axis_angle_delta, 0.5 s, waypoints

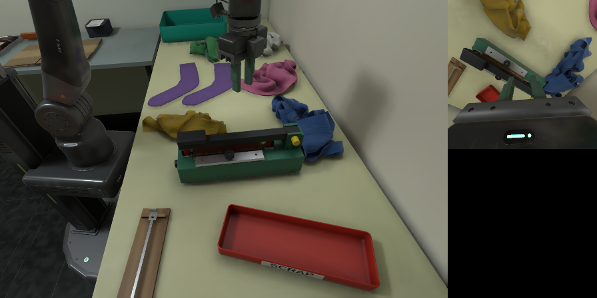R 578 1 228, 0 0 -100, 63 78 0, 34. Base. Camera 597 -527 529, -10 70 -71, 99 10 -4

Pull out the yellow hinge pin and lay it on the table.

position: 12.5 -6.6 -2.9; rotation: -0.01 0.00 -1.00 35.0
base: 0.0 0.0 0.0
